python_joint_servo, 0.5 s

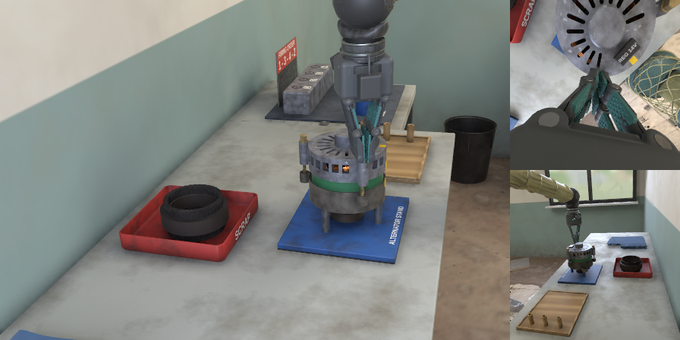R joints 132 25 55 98 127 74 142, 731 -47 945, 0 0 -100, -100 -6 0, 3. Torso joints 431. Camera 893 836 1318, 1 -91 -41, -100 2 -6
arm.servo_j([2.303, 0.442, 0.961, 1.710, 2.214, 1.295, 2.482])
arm.gripper.move(0.003)
torso.move(0.431)

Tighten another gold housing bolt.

arm.servo_j([2.296, 0.445, 0.970, 1.711, 2.199, 1.302, 2.422])
arm.gripper.move(0.021)
